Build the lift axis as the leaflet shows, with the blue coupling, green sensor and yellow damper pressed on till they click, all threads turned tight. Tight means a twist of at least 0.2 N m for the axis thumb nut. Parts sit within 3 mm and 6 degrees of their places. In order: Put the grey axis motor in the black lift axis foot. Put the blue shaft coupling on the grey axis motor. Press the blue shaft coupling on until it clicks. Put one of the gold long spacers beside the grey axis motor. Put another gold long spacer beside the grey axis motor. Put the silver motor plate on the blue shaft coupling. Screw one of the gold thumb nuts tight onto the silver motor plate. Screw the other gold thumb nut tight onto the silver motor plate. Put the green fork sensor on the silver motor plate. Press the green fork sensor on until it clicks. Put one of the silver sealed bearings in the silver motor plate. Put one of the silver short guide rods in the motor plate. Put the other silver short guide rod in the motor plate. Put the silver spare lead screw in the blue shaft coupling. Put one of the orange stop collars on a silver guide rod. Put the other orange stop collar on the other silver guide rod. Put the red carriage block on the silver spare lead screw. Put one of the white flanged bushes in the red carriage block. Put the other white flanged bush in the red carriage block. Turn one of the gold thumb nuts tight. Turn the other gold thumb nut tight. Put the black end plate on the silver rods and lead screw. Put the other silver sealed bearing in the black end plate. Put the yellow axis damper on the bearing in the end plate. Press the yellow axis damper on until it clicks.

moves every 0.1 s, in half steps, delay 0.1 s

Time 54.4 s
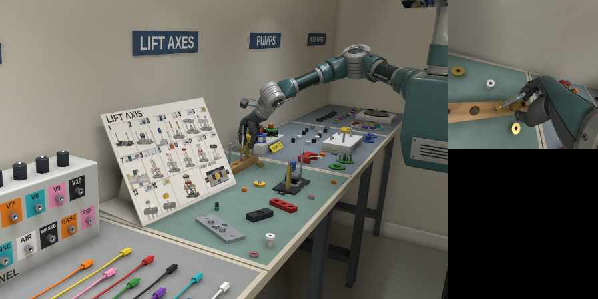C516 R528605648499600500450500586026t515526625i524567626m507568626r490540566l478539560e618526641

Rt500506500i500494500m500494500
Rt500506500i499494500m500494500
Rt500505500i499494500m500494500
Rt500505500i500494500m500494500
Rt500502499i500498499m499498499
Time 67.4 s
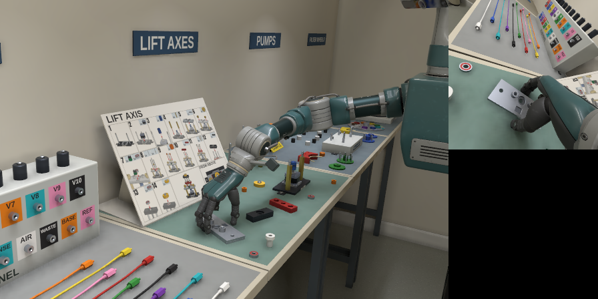C516 R504621511500600500418500443067t515505625i523588626m507588626r490540566l478539559e576563589

Rt500505500i500497500m500495500
hold
Rm500495500
Rt500504500i500497500m500495500
Rt500504500m500495500
Ri500497500m499500500
Rt500504500i500497500m500501500
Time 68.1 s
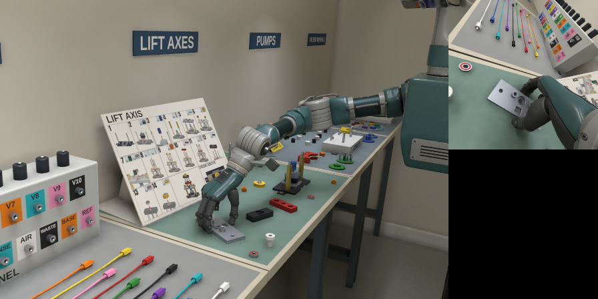C516 R504621511500600500418500443056t515512625i523583626m507582626r490540566l478539559e576563589

Rt500499500i500496500
Rt500499500i500501500m500499500
Rt500508499i500497499m500495499r500500499
Rt501518498i500493499m500491498r500500497l500500498
Rt501524496i499489499m500488498l501500497
Rm500489498r500500497
Rt501523495i499487498m499487497r500500497l501501498
Rl501500498
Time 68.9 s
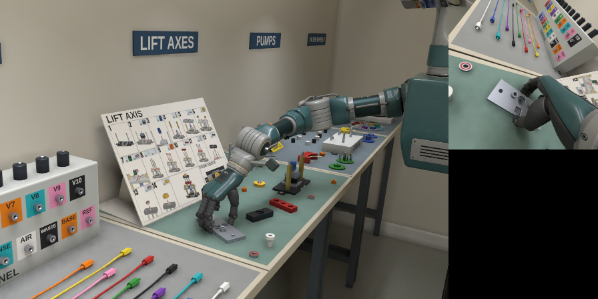C516 R504621511500600500418500443051t515515624i523581626m507581625r490540562l479540556e576563589

Rr500500497l500500498
Ri499488499l500500498
Rt502524496r500501497l500500498
hold
R502496498l500501498
Rr499501498
hold
